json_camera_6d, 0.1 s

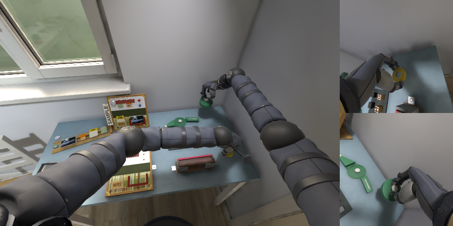R 204 -78 792, 0 68 73, -56 -61 57, 13, tips 15 29 124, 24 57 125, 6 56 125, -11 43 56, -22 42 51. L 276 178 671, 2 68 74, -81 44 -38, 41, tips 15 -20 124, 24 -76 125, 6 -76 125, -9 -41 57, -21 -40 52. Camera 668, 0 -68 -73
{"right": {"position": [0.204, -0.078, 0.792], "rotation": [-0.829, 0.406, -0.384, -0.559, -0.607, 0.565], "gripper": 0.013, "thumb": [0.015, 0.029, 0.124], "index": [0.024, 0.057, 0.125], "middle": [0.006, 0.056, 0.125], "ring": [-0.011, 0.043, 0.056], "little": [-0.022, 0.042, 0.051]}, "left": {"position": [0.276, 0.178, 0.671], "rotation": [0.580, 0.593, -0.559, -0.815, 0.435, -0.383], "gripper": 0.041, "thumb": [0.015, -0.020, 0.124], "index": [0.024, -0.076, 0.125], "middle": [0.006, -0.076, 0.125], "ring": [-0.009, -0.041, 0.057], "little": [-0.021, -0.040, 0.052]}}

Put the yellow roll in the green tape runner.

{"right": {"position": [0.203, -0.078, 0.792], "rotation": [-0.829, 0.406, -0.383, -0.559, -0.607, 0.565], "gripper": 0.000, "thumb": [0.017, 0.049, 0.117], "index": [0.021, 0.047, 0.121], "middle": [0.005, 0.048, 0.121], "ring": [-0.011, 0.043, 0.055], "little": [-0.022, 0.042, 0.051]}, "left": {"position": [0.256, 0.137, 0.659], "rotation": [0.652, 0.552, -0.520, -0.758, 0.488, -0.433], "gripper": 0.027, "thumb": [0.017, -0.041, 0.120], "index": [0.023, -0.065, 0.123], "middle": [0.006, -0.066, 0.123], "ring": [-0.010, -0.042, 0.057], "little": [-0.021, -0.040, 0.052]}}
